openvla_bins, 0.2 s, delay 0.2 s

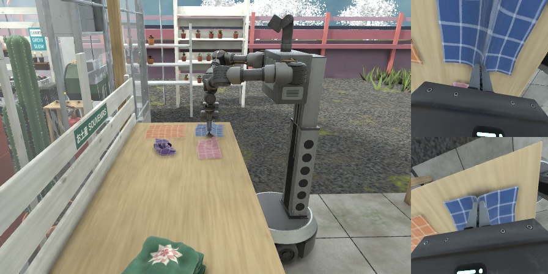R 37 -130 2124, 0 93 36, 100 2 -4, 2. L 25 -51 1914, 0 93 36, 100 2 -5, 2. Base. Camera 1486, 0 -93 -36

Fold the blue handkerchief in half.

112 115 123 127 124 126 0 118 116 123 127 124 127 0 128 128 128
